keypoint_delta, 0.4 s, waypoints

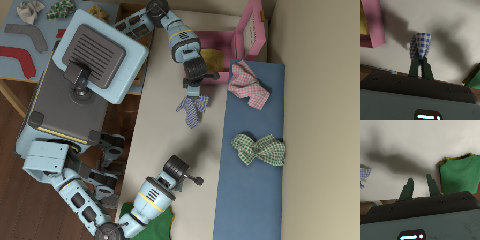R -19 1425 438, 1 99 11, -13 11 -99, 34. L 48 1383 791, 1 100 1, -10 1 -100, 9. Base. Camera 2399, -1 90 44, 100 1 0

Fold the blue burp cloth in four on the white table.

L500500500500500504499500495 B500500500
